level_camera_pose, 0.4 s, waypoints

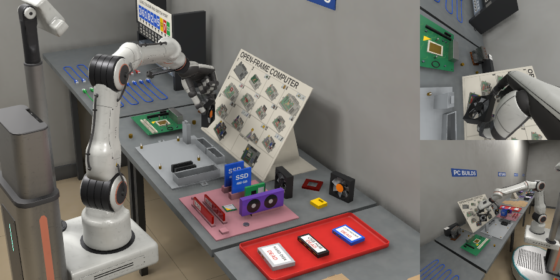R -12 922 2293, 43 89 -15, 35 -1 94, 49, tips 21 19 177, 21 114 178, 9 64 89, -14 61 80, -31 59 72. Base. Camera 1888, 0 42 91, 100 0 0
R497731823543589485535499594049t500500500i500500500m500500500r500500500l500500500 B500500500

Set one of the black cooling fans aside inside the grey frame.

R492735784533588467570500571034t501527496i502474496l501500501
